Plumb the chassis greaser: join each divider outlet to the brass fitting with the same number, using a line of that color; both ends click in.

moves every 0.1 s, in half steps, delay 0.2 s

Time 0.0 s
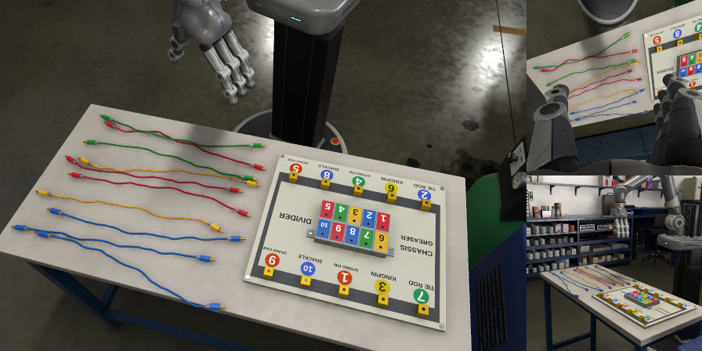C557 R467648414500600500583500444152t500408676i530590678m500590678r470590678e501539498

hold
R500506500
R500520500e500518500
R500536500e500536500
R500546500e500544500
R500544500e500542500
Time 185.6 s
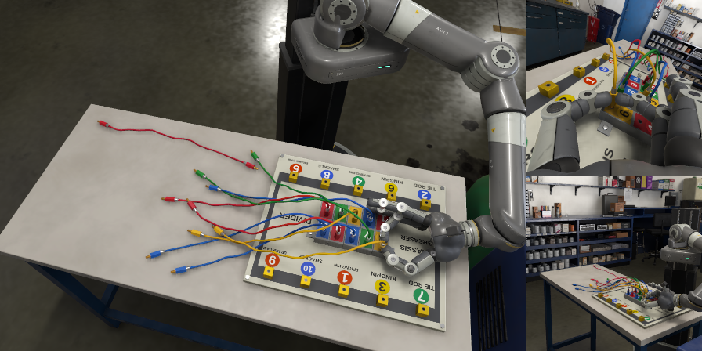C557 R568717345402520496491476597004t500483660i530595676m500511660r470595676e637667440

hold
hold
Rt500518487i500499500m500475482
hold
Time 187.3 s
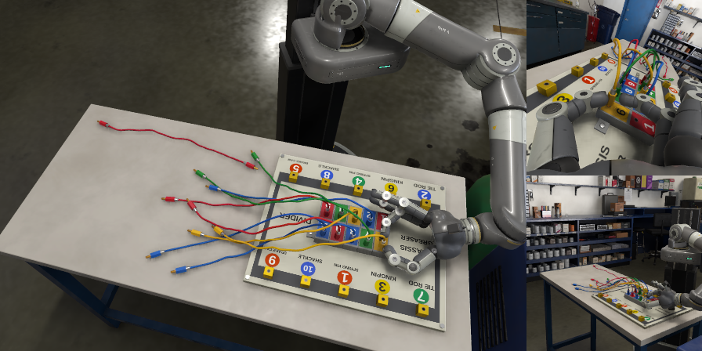C557 R568715346402521496491475596016t500479659i530615665m500518660r470613667e638665441

R498490500m500495500r500510491
R500494500t500499500i500502498m500495500
Rm500495500
Rm500495500
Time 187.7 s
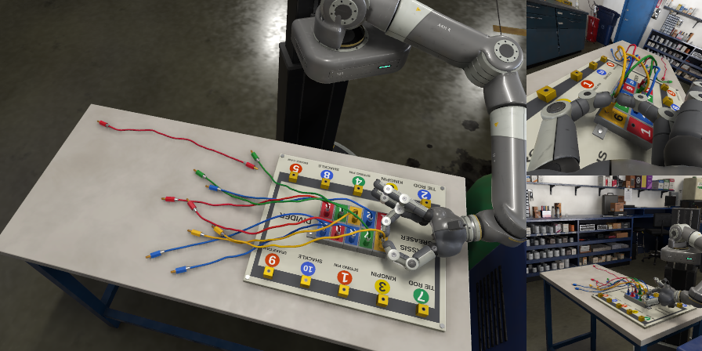C557 R567713346402521496491475596006t500483659i530624658m500513660r470620661e638664441

R500502500m500494500
R502508502t500504498m500496498
R502514502t500509495i500499501m500489493r500502498
R502516502t500515492i500495504m500483488r500498501
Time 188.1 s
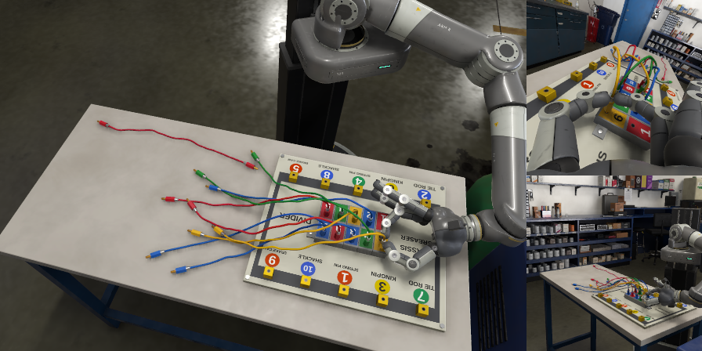C557 R567713346402521496491475596004t500481659i530622659m500508660r470619662e638664441

R502516502t500518489i500492506m500479485r500495504
R502520502t500519489i500491507m500477484r500495504
R500522502t500520487i500492506m500476483r500496503
R498518504i500492505r500497502
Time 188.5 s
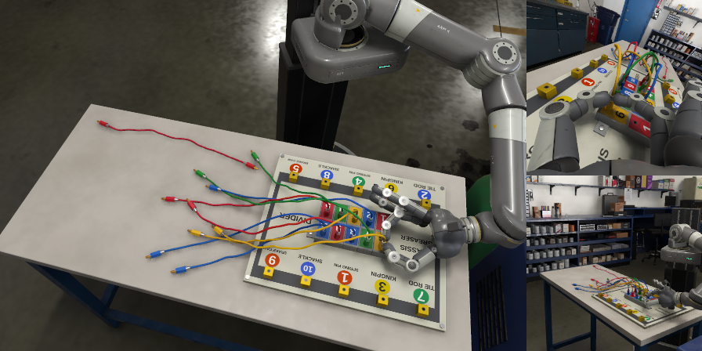C557 R567715346402520496491476597003t500482660i530615665m500508659r470612668e638666441

Ri500493505m500475483
R498518502i500494504r500498501
R498518500i500495503r500498501
Ri500499500r500497502
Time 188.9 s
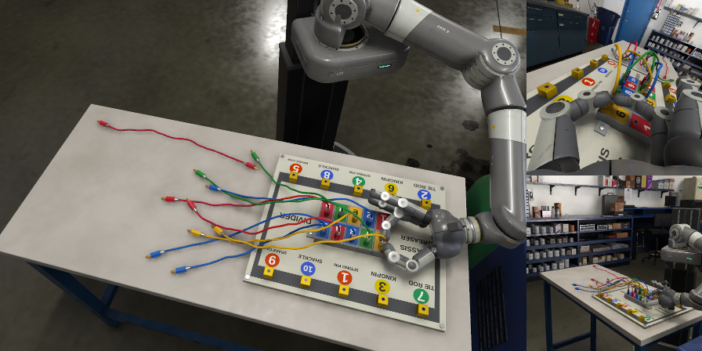C557 R567715346402520496491476597003t500482660i530607671m500508660r470608670e638666441

Ri500500499r500496502
Ri500498501r500496502
Ri500495503r500498501
Ri500494503r500498501
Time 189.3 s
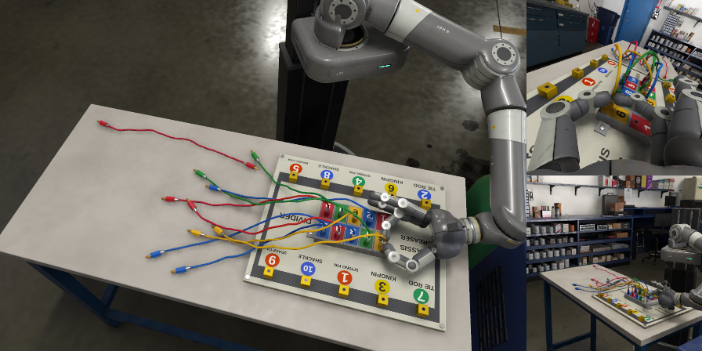C557 R567715346402520496491476597003t500483660i530603672m500509660r470603673e638666440

Rt500513491i500503498m500483489r500504497
R498514500t500502497i500514491m500499497r500513491
R500510500t500494499i500521486m500511500r500520486
R504502502t500493498i500519486m500514501
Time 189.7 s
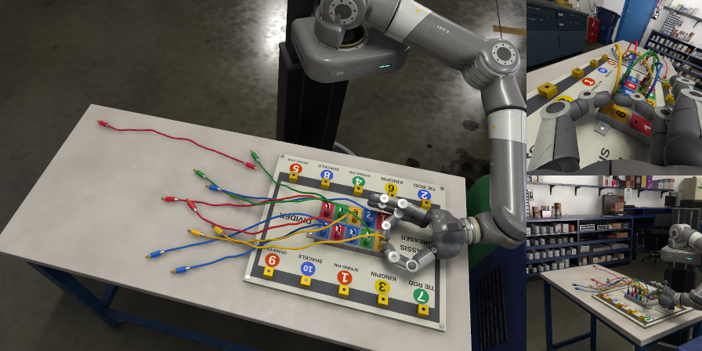C557 R567715345402520496491476597003t500483659i530605672m500509659r470607670e638666440

R515490505t500492499i500513490m500514502r500510492
R523472506t500496499m500507501r500504496
R525454508499502494500t500499500m500501500
R519440512499504488500
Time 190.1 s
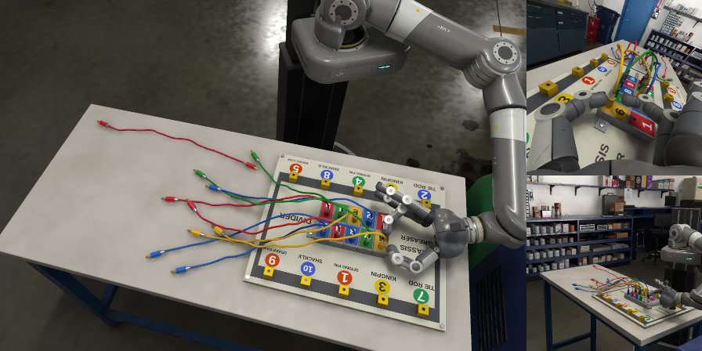C557 R570713346402521496491475596024t500476657i530625657m500523660r470623658e639664441

R498424522498506476500
R473416533498510462500m500499500r500503497
R448424547499512446500r500503497e508370523
R429438557498514436500e498382522
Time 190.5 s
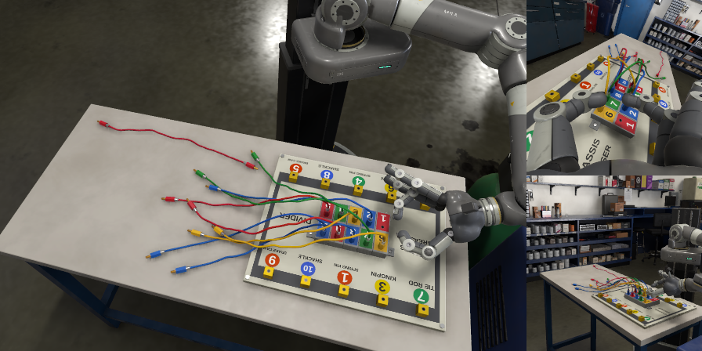C557 R570697351408539500491478597023t500476658i530625657m500522660r470620661e642644446

R418454569497514432500r500503497e489398511
R409468576497512430500r500503497e479408494
R407478576497508432500r500503497e469416473
R409484574497502434500r500507494e457418452
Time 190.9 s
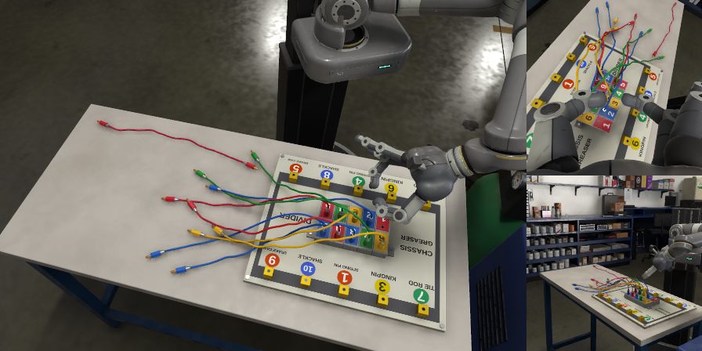C557 R551687368445583506490486599022t500476658i530625657m500522660r470618663e640620449

R416490567500490442500e443420437
R424494562503480447500e428418429
R431498557506464457500r500503497e413406436
R435500555507448469500
